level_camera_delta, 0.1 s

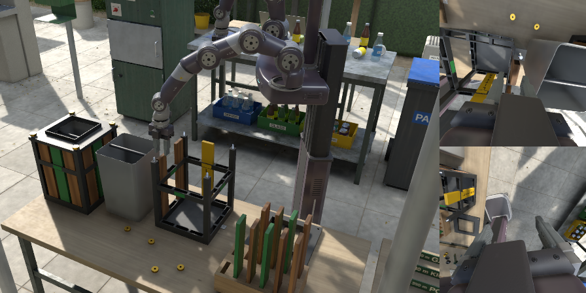R 21 705 2003, 0 100 0, -1 0 100, 94. L -222 946 1534, -1 100 0, -90 -1 44, 37. Base. Camera 1323, 1 51 86, 100 -2 0

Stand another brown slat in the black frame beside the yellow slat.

R500500500500500500500 L524468482500500499500 B500500500
